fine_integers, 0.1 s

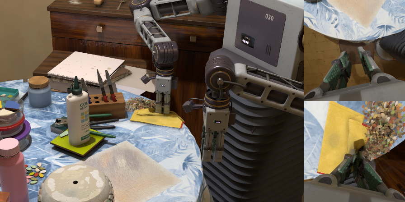R 388 -162 782, 0 0 -100, -68 -73 0, 7. L 570 304 941, 0 1 -100, -58 -81 0, 30. Camera 1283 1019 1659, -50 -71 -50, -82 56 3
38814,-16194,78179,29248,-11453,-11,655,56992,30363,94102,-29851,9575,110,3030

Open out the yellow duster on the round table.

38786,-16213,77868,29245,-11439,-88,577,57010,30351,94093,-29853,9577,112,3030
